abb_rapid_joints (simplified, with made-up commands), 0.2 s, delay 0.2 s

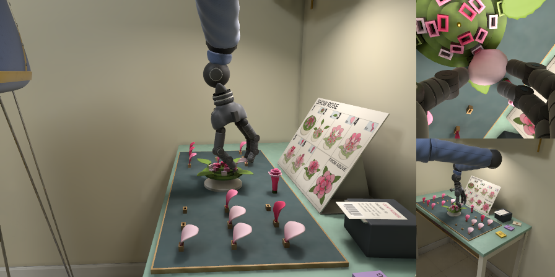R joints 84 33 -107 103 -70 -25 150, 769 -162 910, 25 -8 -96, 96 17 23, 39, tips 0 -32 176, 15 34 178, -15 26 177. Torso joints 863. Base. Camera 436 -926 1174, 28 93 -23, 96 -29 -2
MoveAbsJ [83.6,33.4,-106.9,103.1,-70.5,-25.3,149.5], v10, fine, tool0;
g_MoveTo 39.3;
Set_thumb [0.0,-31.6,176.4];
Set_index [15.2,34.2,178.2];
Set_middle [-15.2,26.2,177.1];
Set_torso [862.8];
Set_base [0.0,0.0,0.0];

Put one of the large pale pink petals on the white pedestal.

MoveAbsJ [83.6,33.4,-106.9,102.9,-70.5,-25.2,149.3], v10, fine, tool0;
g_MoveTo 38.4;
Set_thumb [0.0,-32.3,176.9];
Set_index [15.2,35.6,178.4];
Set_middle [-15.2,26.6,177.0];
